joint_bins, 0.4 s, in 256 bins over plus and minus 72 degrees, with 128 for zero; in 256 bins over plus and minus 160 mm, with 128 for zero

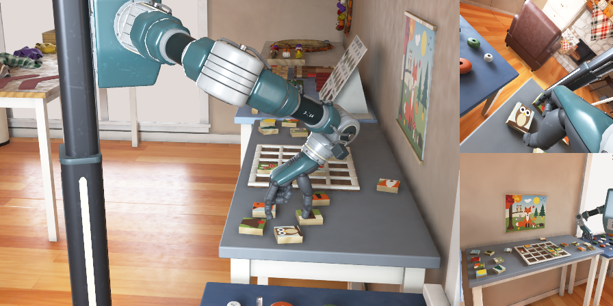R joints 68 75 -95 98 101 -95 -147, 322 -381 51, 0 0 -100, -98 19 0, 41, tips 15 8 124, 15 85 125, 6 43 74, -10 40 66, -22 39 60. Torso joints 732. Base. Camera -129 -1526 589, 26 92 -31, 96 -27 0

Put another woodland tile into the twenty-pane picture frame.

123 124 127 124 125 133 124 91 128 132 128 128 125 128 128 128 128 128 128 128 128 128 128 128 128 128 128
